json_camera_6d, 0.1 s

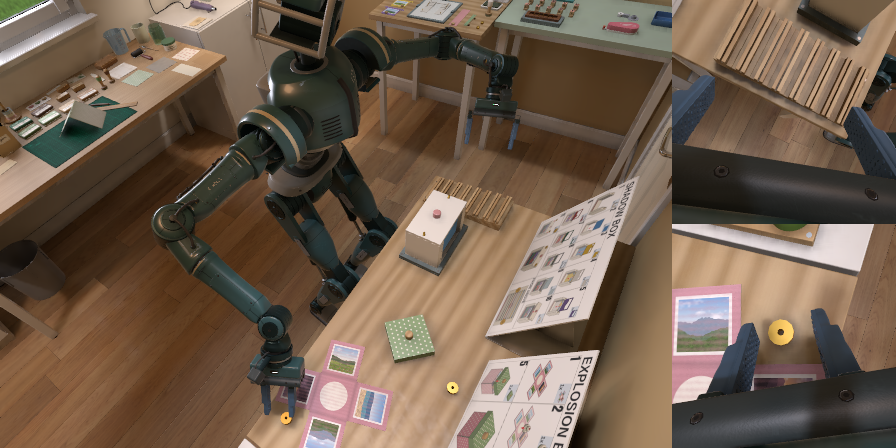R -126 414 926, 1 98 22, -99 -2 16, 45. L 445 -238 1208, -9 95 31, -94 -18 30, 110. Base. Camera 1011, -12 -63 -77
{"right": {"position": [-0.126, 0.414, 0.926], "rotation": [-0.160, 0.217, -0.963, -0.987, -0.021, 0.160], "gripper": 0.045}, "left": {"position": [0.445, -0.238, 1.208], "rotation": [-0.342, 0.263, -0.902, -0.936, -0.183, 0.301], "gripper": 0.110}, "base": [0.000, 0.000, 0.000]}

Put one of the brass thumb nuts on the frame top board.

{"right": {"position": [-0.122, 0.419, 0.930], "rotation": [-0.160, 0.218, -0.963, -0.987, -0.020, 0.159], "gripper": 0.040}, "left": {"position": [0.445, -0.237, 1.208], "rotation": [-0.342, 0.263, -0.902, -0.936, -0.183, 0.301], "gripper": 0.110}, "base": [0.000, 0.000, 0.000]}
